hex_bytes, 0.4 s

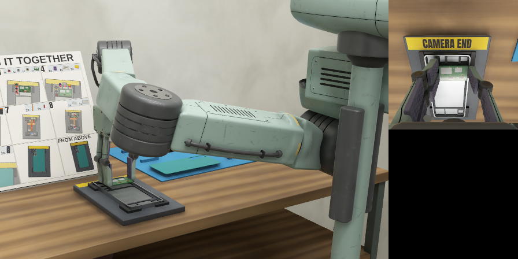R -147 435 1246, 4 100 -6, 82 0 57, 49. Base. Camera 477, 1 26 97, 100 -3 0

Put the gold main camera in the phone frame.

7FE80C7B580080080077E800800800
